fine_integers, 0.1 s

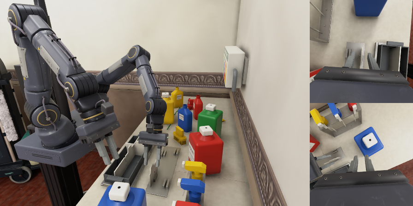R 438 -342 252, 35 -13 -93, -35 -94 0, 20. L 498 -158 104, 0 -42 -91, -100 -1 0, 38. Base. Camera 707 -747 593, -28 89 -35, 96 28 -4
43792,-34188,25192,29714,-5355,5770,2048,49790,-15825,10363,19889,-19725,4399,3780,0,0,0

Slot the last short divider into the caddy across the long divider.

43799,-34191,25188,29716,-5356,5771,2048,49610,-15661,8976,19749,-19747,4425,3780,-23,-3,-2
